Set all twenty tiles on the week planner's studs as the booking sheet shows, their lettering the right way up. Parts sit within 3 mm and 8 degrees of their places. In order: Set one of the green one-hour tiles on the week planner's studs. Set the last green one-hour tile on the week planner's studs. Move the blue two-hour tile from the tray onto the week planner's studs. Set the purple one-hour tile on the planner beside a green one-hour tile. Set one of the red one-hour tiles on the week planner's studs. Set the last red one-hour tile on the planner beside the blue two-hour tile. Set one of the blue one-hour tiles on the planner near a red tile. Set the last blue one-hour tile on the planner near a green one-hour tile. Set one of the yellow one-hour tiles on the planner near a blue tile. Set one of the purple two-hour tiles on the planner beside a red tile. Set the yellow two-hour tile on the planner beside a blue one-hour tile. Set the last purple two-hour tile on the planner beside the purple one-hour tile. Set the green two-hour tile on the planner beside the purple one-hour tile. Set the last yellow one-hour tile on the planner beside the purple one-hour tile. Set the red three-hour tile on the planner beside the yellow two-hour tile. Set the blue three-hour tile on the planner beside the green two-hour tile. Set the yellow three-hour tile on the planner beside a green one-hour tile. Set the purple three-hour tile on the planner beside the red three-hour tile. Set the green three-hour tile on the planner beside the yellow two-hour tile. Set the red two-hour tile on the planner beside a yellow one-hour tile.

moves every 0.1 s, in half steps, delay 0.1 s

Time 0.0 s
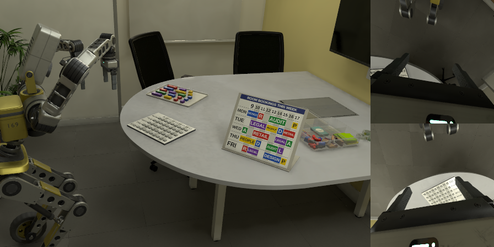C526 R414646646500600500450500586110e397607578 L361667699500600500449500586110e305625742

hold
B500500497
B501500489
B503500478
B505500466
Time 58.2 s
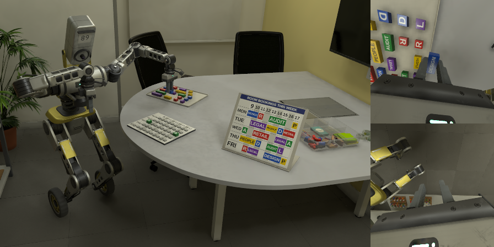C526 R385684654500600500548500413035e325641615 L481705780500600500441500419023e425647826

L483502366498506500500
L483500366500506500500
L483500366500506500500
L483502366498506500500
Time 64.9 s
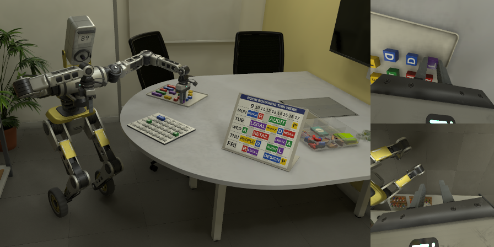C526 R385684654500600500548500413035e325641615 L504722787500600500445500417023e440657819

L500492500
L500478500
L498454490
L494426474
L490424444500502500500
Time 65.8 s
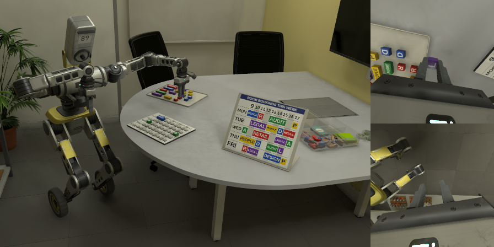C526 R385684654500600500548500413035e325641615 L500705765501600500443500418023e449663811

L479502368500504502500e564554422
L479500368500506500500e558546412
L479500368
L479502370498504500500e546526396
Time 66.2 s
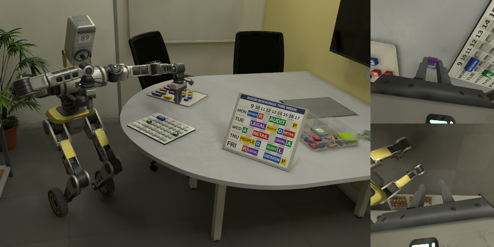C526 R385684655500600500549500413035e325640615 L496705740500600500440500420023e459672798

L479502370498504500500e536502402
L479498368498506500500e530478400
L479498368500506500500e522474396
L479500370500504500500e514474390
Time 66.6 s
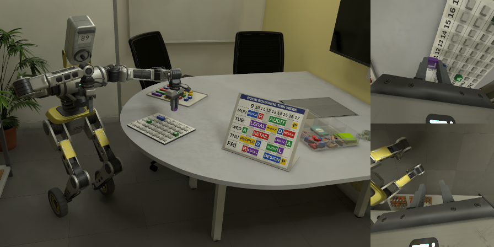C526 R385684655500600500548500413035e325641615 L491705711500600500438500422023e468673776

Re500500500 L479502370498504500500e504476388
L481500370498506498500e494482384
L481500370
L480508384498504500500
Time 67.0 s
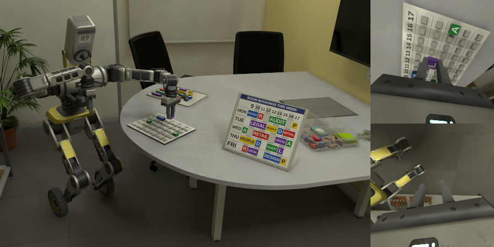C526 R385684655500600500548500413035e325641615 L487705683500600500435500424023e469668751

L484520408498504500500
L490530440
L496538472
L500534494
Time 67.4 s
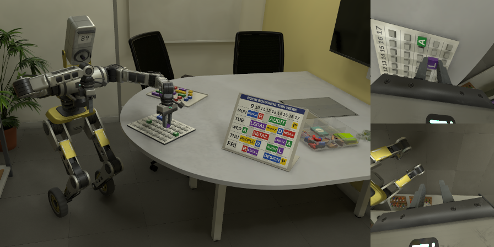C526 R385684654500600500549500413035e325641615 L483710662500600500433500426023e463669730

L500524500
L500510500
L500504500
hold
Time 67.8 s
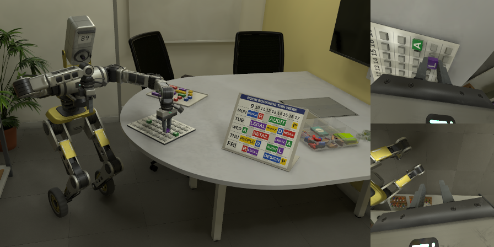C526 R385684654500600500548500413035e325641615 L483714662500600499433500426023e463670731

hold
L502512502
L502524502502500500500
L502528502
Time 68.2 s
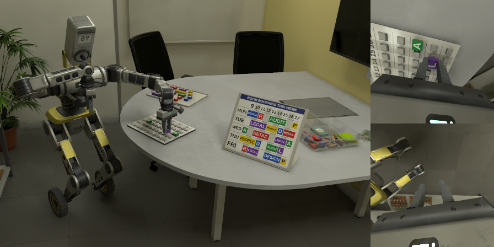C526 R385684655500600500548500413035e325641615 L484717662500600500433500426023e463671731

L502526500
L502520500
L500514500
L498508500
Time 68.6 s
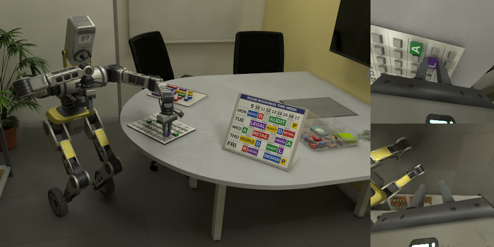C526 R385684654500600500548500413035e325641615 L484721662500600500433500426023e463673731

hold
hold
L500500500500500500500
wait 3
L500500500500500500510
hold
hold
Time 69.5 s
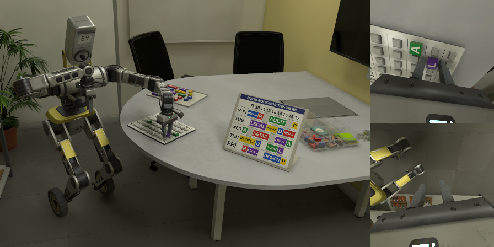C526 R385684654500600500548500413035e325641615 L484721662500600500433500426033e463673731

hold
L500494500
L500482500
L500464508
L500440526
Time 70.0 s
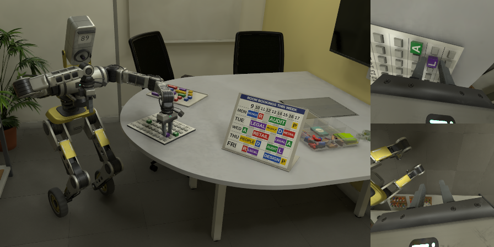C526 R385684654500600500548500413035e325641615 L484717663500600500433500426033e464672731

L504432552
L506454586500498502500
L508482614500496502500
L509496628502496500500
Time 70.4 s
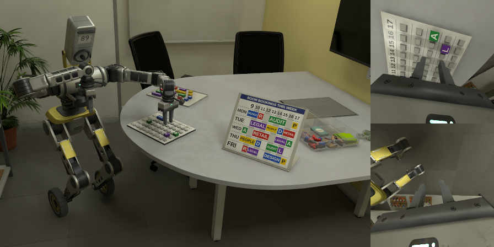C526 R385684654500600500548500413035e325641615 L485707676500600500434500425033e467668742

L509500630502496500500
L507502632500496502500
L509502632500496502500
L509500632502496502500
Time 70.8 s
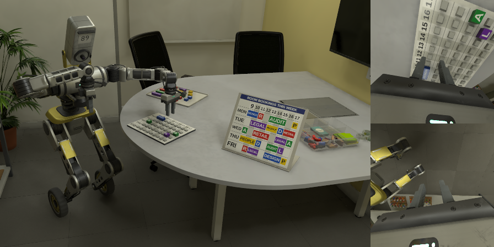C526 R385684655500600500548500413035e325641615 L487707708500600499436500423033e468670775

L509500632502496502500
L509500632500496500500
L507500630500496500500
L507500630502496500500
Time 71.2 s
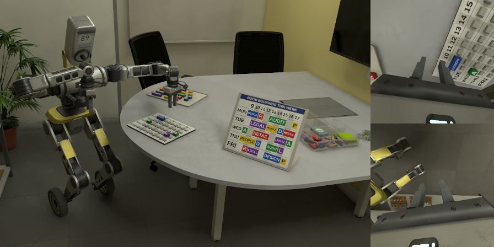C526 R385684655500600500548500413035e325641615 L489707733500600499439500421033e461669794

L509500630502496502500
L509500630500496500500
L509500630500496500500
L509500630502496500500e432492558
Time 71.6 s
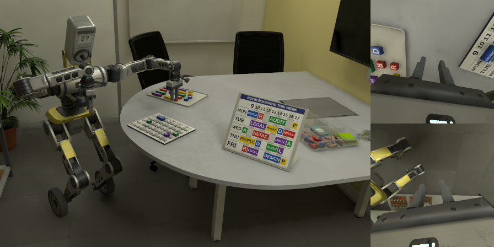C526 R385684654500600500548500413035e325641615 L490707761500600500441500419033e447665814

L509506628502496500500
L509516620500496500500
L508526600
L504534564502498500500
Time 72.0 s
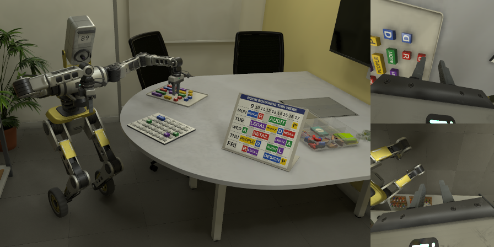C526 R385684655500600500548500413035e325641615 L492709788500600500443500418033e433663824

L502534532
L502524512
L500514502
hold
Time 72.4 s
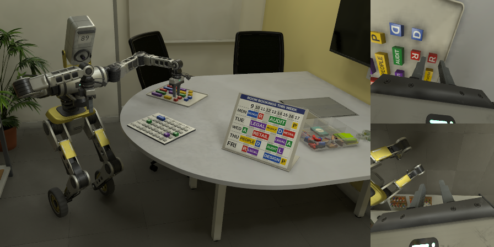C526 R385684654500600500548500413035e325641615 L493715794500600500444500417033e429662827

hold
hold
L500514500498498500500
L498528500498496500500
L498532500500496500500
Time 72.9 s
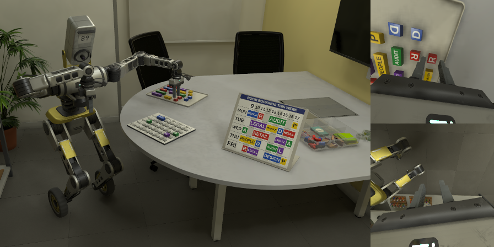C526 R385684654500600500548500413035e325641615 L493716794500600500444500417033e428662827

L500528500
L500518500
hold
hold
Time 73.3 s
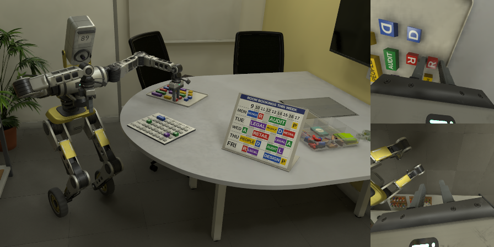C526 R385684655500600500549500413035e325641615 L493722794500600500446500416033e428662827

hold
L500500500500500500467
hold
hold
hold
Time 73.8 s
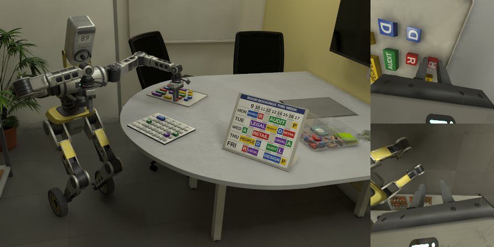C526 R385684654500600500548500413035e325641615 L492722794500600500446500416023e428662827

L500492500
L500478500e500504500
L498454492e500504500
L492424478e504502498
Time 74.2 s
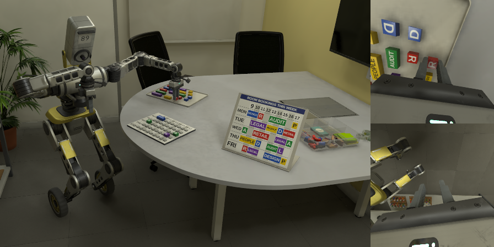C526 R385685654500600500548500413035e325641615 L492717793500600500446500416023e428662827

L480422450500502500500e512500494
L466450416500504500500e520504490
L456478392500504502500e534508482
L452492384500504502500
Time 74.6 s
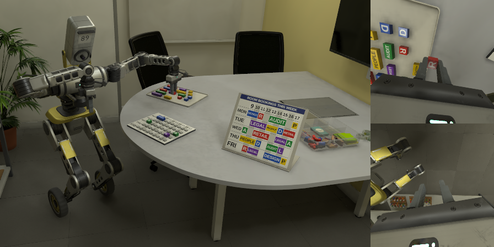C526 R385684655500600500548500413035e325641615 L487706780501600500444501417023e430663826

L453498382500506500500
L451502382498506500500
L451502382498504502500
L453500382500504502500
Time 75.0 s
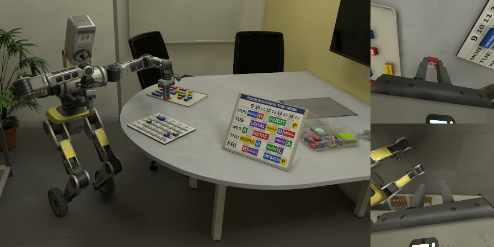C526 R385684655500600500548500413035e325641615 L475705752500600500441500419023e445664816

L453500382500506500500
L453500382498506500500
L451500382
L453500382500504500500
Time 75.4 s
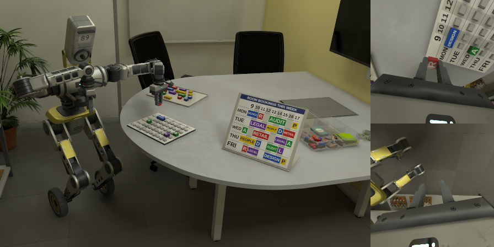C526 R385684655500600500548500413035e325641615 L465705726500600500438500422023e460668796

L453500382500504500500e551508378
L453500382498504500500
L453500382498506500500
L451500382e515486376
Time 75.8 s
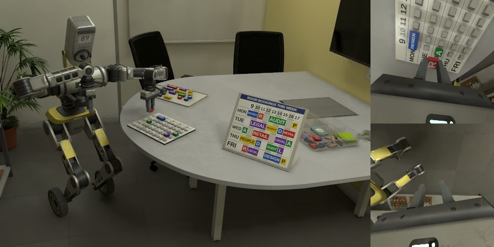C526 R385684654500600500548500413035e325641615 L456705704500600500436500424023e468670776

L456506394500504500500e504482392
L466516416498504500500
L478530446
L490538476
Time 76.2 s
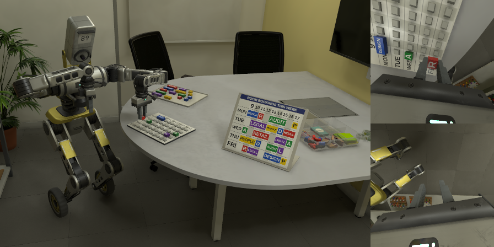C526 R385684654500600500549500413035e325641615 L447709682500600500433500425023e469669749

L498534494
L500522500500502500500
L500510500
L500504500
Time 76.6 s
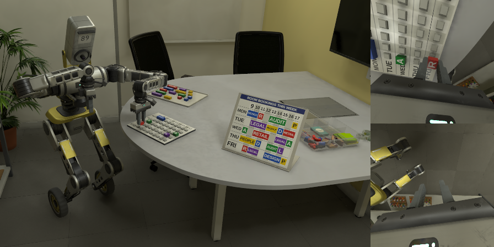C526 R385684654500600500548500413035e325641615 L447714681500600500433500426023e469671749

hold
hold
hold
L500510502
L500522502
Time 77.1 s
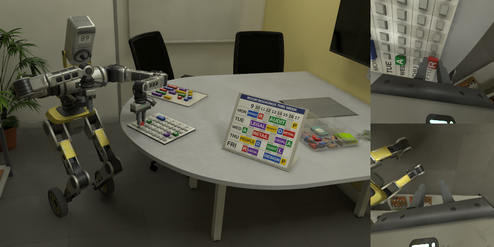C526 R385684654500600500548500413035e325641615 L447714682500600500433500426023e469671749

L500528502
L500526500
L500520500
L500514500
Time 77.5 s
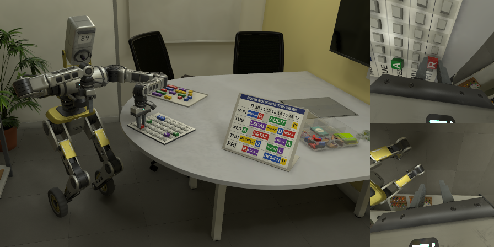C526 R385684654500600500548500413035e325641615 L447720682500600500433500426023e469674750

L500508502
hold
hold
L500502500500500500510
hold
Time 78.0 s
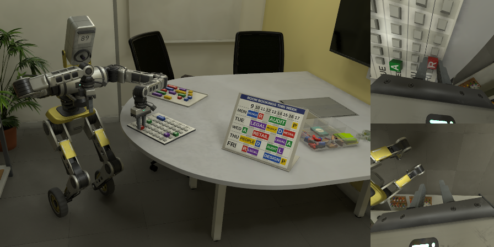C526 R385684654500600500548500413035e325641615 L447721682500600500433500426023e469674750

hold
hold
L500492500
L500478500
L504456510
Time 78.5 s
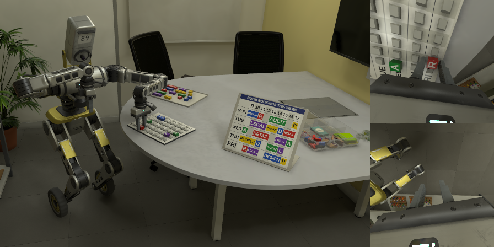C526 R385684654500600500548500413035e325641615 L447721682500600500433500426033e469674750

L510432526500498500500
L524434554
L538460586500496502500
L546486610502496502500
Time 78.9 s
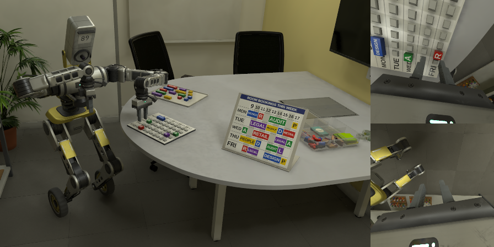C526 R384684654500600500548500413035e325641615 L450708690500600499434500425033e469669761

L549498620502496500500
L551500620500496500500
L551500620500494500500
L551500620
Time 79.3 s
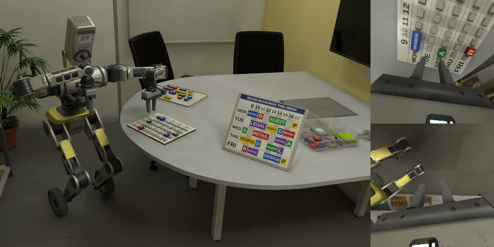C526 R385684654500600500548500413035e325641615 L460707713500600499436499423033e466669783

L551500620502496500500
L551500620502494500500
L551500622
L551500622500496500500
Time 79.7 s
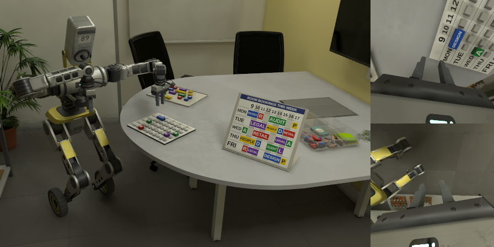C526 R385684654500600500548500413035e325641615 L471707739500600500439500421033e453667807

L551500620500496500500e436496560
L551502620502496500500
L551502620502496498500
L551500620502494498500
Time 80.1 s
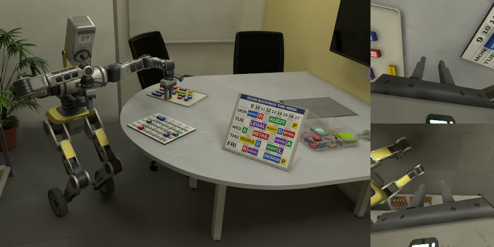C526 R385684654500600500548500413035e325641615 L482707765499600499441499419033e438665821

L551500620
L550508616500496500500e480502512
L546518610500496500500
L538528586
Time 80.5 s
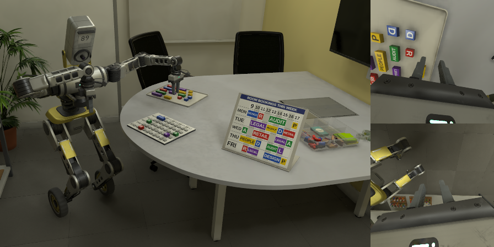C526 R384684654500600500548500413035e325641615 L493708791500600499444499417033e431664826

L524536552502498498500
L512534524
L504522508
L500510500
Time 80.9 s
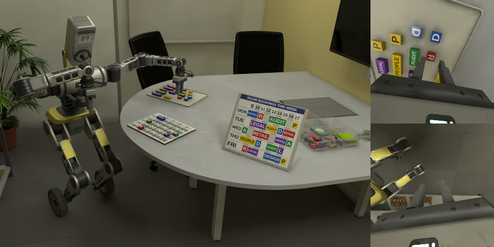C526 R385684654500600500548500413035e325641615 L498715804500600500446500416033e430664826

L500504498
hold
hold
hold
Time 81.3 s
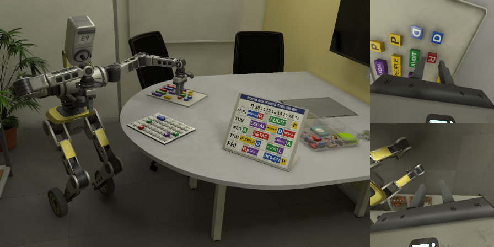C526 R385684654500600500548500413035e325641615 L498716804500600500446500416033e430664826

L502512500500500502500
L502526500
L502532500
L500528500
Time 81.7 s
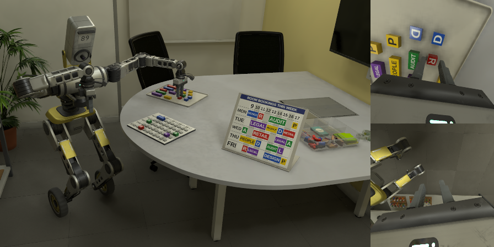C526 R385684655500600500549500413035e325641615 L499720804499600500446500416033e430664826

L500516500
hold
hold
L500500500500500500467
hold
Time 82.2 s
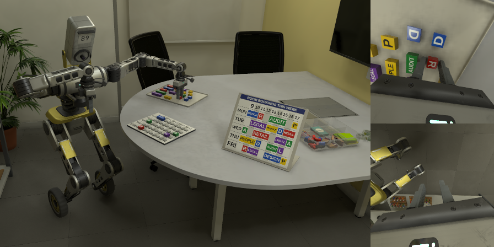C526 R385684654500600500548500413035e325641615 L499722804499600500446500416033e430664826

hold
hold
L500498500
L500486500
L500468496500502500500e502508500
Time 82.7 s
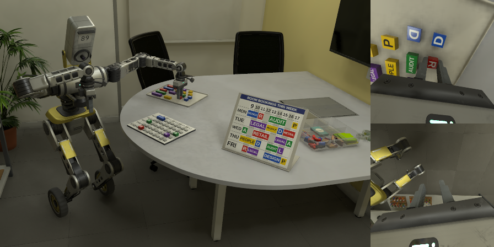C526 R385684655500600500548500413035e325641615 L499722804499600500446500416023e430664826

L498440486500514500500
L494420470500530500500
L488434444500556500500
L484462418500580500500
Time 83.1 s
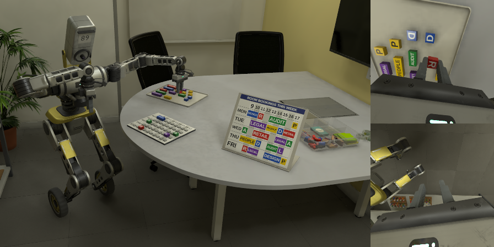C526 R384684654500600500548500413035e325641615 L498707797500600500428500431023e432664825

L480486404500594500500
L480496400500598500500e532508480
L480500400500600502500e538510474
L480500400500600502500e542508470
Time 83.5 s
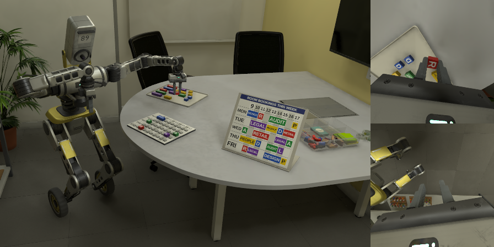C526 R385684654500600500548500413035e325641615 L493705776500600501400500496023e439665821

L480500400498600500500
L480500398498600500500
L478502398500600500500
L478502400500600500500
